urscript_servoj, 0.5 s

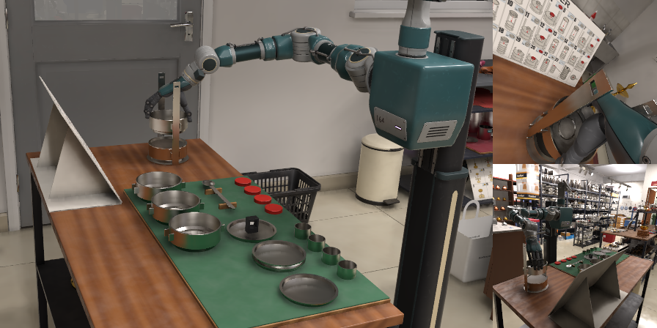R joints 53 94 -63 84 80 -42 19, 483 -615 140, 5 -3 -100, 92 -38 6, 96, tips 15 -20 119, 21 113 120, 4 114 121, -13 111 120, -28 106 101. Torso joints 655. Base. Camera 1129 1317 737, -41 -85 -34, -91 41 5
servoj([0.9272, 1.6342, -1.1023, 1.4628, 1.3917, -0.7250, 0.3389])
rq_move(0)
set_thumb([0.015, -0.020, 0.119])
set_index([0.021, 0.113, 0.120])
set_middle([0.004, 0.114, 0.121])
set_ring([-0.013, 0.111, 0.120])
set_little([-0.028, 0.106, 0.101])
set_torso([0.655])
set_base([0.000, 0.000, 0.0000])

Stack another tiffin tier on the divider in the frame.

servoj([0.8670, 1.6026, -1.1550, 1.4384, 1.3577, -0.6137, 0.3850])
set_thumb([0.010, -0.002, 0.123])
set_index([0.020, 0.095, 0.125])
set_middle([0.005, 0.106, 0.123])
set_ring([-0.011, 0.099, 0.123])
